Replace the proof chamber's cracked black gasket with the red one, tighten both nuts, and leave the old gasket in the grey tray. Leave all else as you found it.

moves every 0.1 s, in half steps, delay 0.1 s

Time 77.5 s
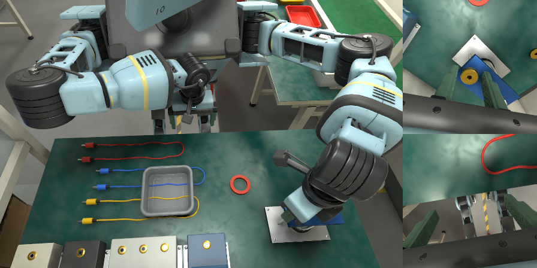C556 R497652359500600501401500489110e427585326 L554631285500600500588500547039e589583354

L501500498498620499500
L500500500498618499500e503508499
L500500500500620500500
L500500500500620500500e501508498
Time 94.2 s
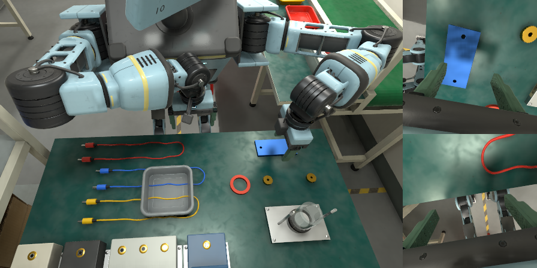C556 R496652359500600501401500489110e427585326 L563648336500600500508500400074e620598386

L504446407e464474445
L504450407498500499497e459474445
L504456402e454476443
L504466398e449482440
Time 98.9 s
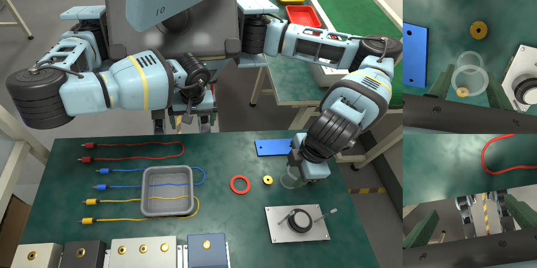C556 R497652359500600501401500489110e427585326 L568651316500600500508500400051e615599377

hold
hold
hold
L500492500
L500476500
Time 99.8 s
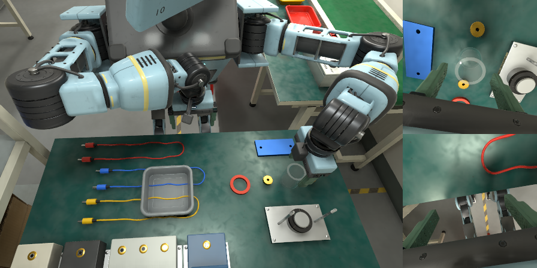C556 R497652359500600501401500489110e427585326 L568643316500600500508500400072e615597377

L494478413500502500497
L493496397
L495506398e440498434
L496506410e442496444
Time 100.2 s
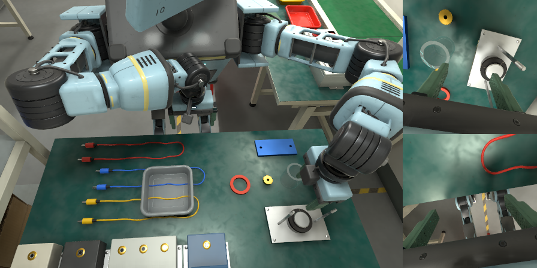C556 R496652359500600501401500489110e427585326 L567640297500600501507501400069e606594365

L498504439
L500504471
hold
hold
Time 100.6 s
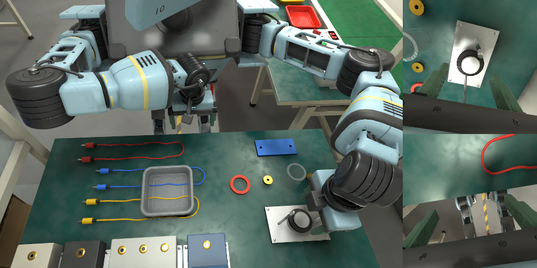C556 R497652359500600501401500489110e427584326 L567640286500600500507500400069e597593357

hold
L498522499
L498542499
L500548500
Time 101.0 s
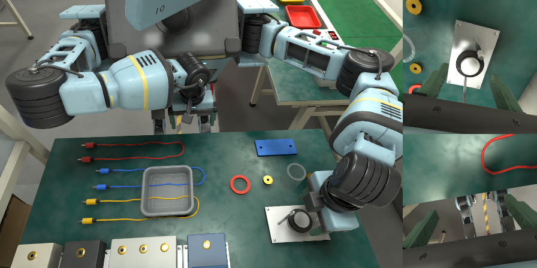C556 R496652359500600501401500489110e427584326 L567643286500600500507500400069e598594357

L501540498
L500534500
L498528499
L500516500
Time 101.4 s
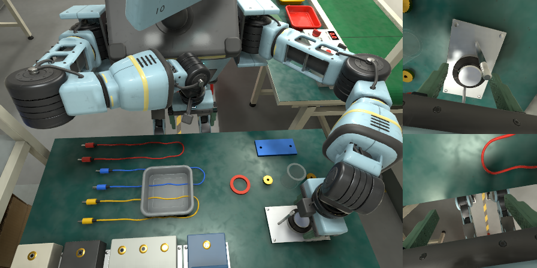C556 R496652359500600501401500489110e427584326 L567652286500600500507500400069e598599356

hold
hold
L500500500500498500485
hold
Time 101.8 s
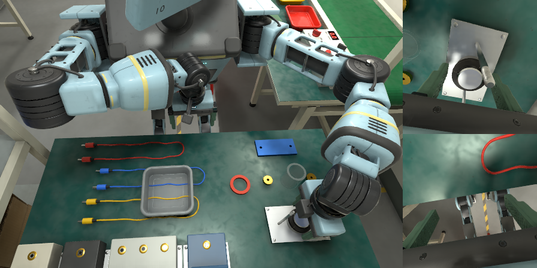C556 R497652359500600501401500489110e427584326 L567653286500600500507500400068e599600356

hold
L500500500500500500495
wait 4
L500482500
L500466500e497480501
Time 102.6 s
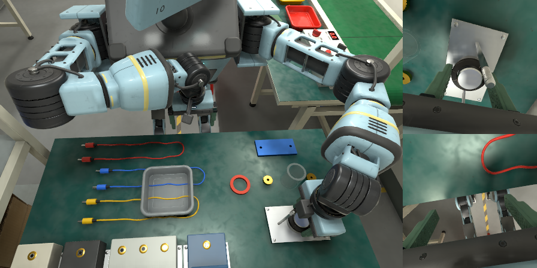C556 R497652359500600501401500489110e427584326 L567653286500600500508500400057e599600356

L500458500e495476502
L500460500e494478499
L500460500
L500458500
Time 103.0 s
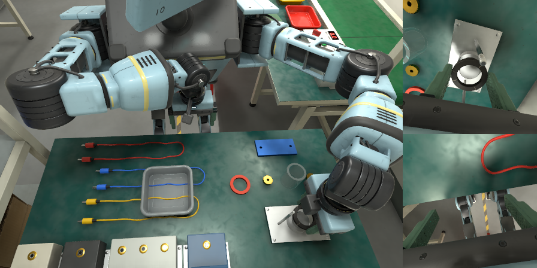C556 R496652359500600501401500489110e427585326 L567644286500600500508500400057e598595356

L500458500
L500460500
L498460499
L500460500
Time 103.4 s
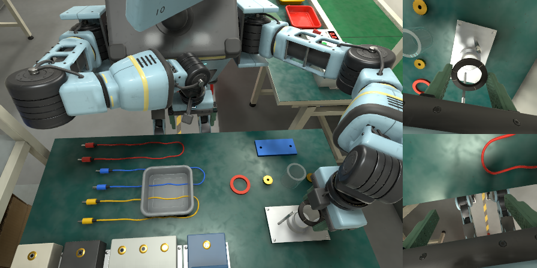C556 R497652359500600501401500489110e427585326 L567635286500600500508500400057e597592356

L500460500
L495462502
L467468509e487478498
L437478517e480480491
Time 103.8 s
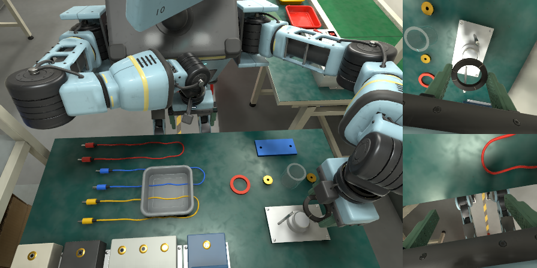C556 R497652359500600501401500489110e427585326 L566627286500600500508500400057e595588356

L414494523500502500500e477486487
L400512528e476496484
L396520528502500501500e468498478
L394522527e463500476
